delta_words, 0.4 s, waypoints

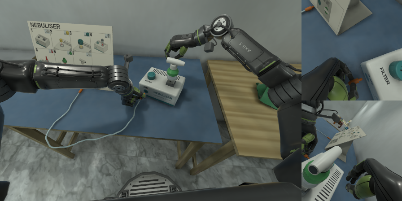R 95 336 513, -26 95 16, -90 -30 31, 4, tips 15 37 124, 24 57 125, 6 56 126, -10 40 66, -21 39 60. L -41 457 373, 68 72 14, 71 -60 -36, 2, tips 19 -33 107, 19 -53 110, 6 -46 62, -10 -44 55, -22 -42 50. Base. Camera 490, 0 78 62, 100 0 0

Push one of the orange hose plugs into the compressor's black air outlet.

R right 0 tipaway 0 open 1t500501499i500500500m500499499r500500500l500500500 L left 2 close 2t500491493i503515489m500501501r500500501l500500500 B500500500
